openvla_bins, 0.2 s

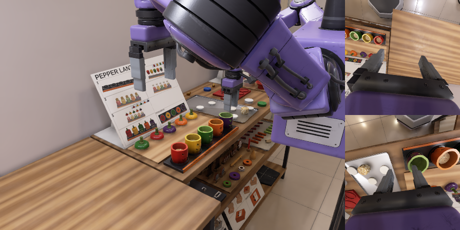R 245 -40 1146, 1 91 41, -63 33 -71, 50. L -39 -83 634, 2 91 42, -62 34 -70, 94. Base. Camera 1341, -2 -91 -42

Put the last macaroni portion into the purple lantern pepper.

148 118 150 129 129 129 136 128 128 128 128 128 128 255 128 128 128
